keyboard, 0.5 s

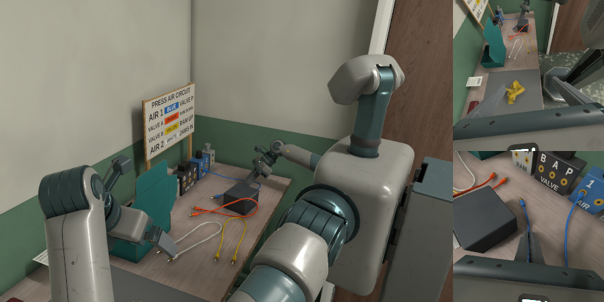R 109 823 1508, -63 77 -12, -19 0 98, 5. L -150 463 605, 20 77 61, 95 0 -31, 128. Base. Camera 1649, 2 39 92, 100 -5 0

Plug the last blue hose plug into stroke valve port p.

R> a2 f4 w2 e10 z24
